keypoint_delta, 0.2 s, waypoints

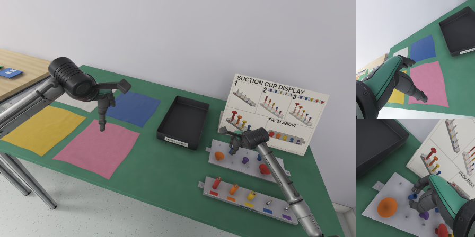R 313 584 479, 0 100 1, 28 -1 96, 26, tips 15 25 124, 24 66 125, 6 67 125, -10 40 66, -21 40 59. L -188 391 424, 0 100 0, 5 0 -100, 96, tips 15 12 123, 21 -106 124, 4 -106 125, -13 -107 122, -28 -104 102. Base. Camera 619, 8 67 74, 99 -11 0

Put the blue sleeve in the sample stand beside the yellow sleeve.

R501499499499501508496501495t500503500i500495500m500495500r500500500l500500500 L499500501500500499501501499 B500500500
